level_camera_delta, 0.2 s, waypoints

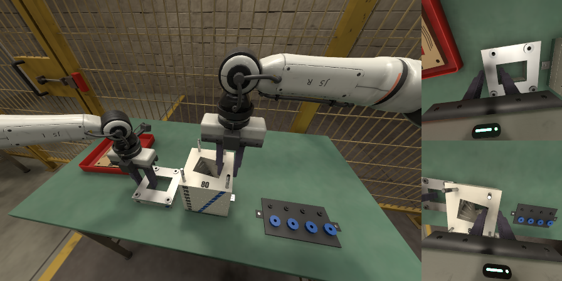R 47 322 244, 0 100 0, 99 0 -17, 31. L -235 459 290, 0 100 0, 99 0 -16, 46. Base. Head 1 41. Camera 473, 0 65 76, 100 0 0

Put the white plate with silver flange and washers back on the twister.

R500500500500500500484 L500500500500500500469 B500500500
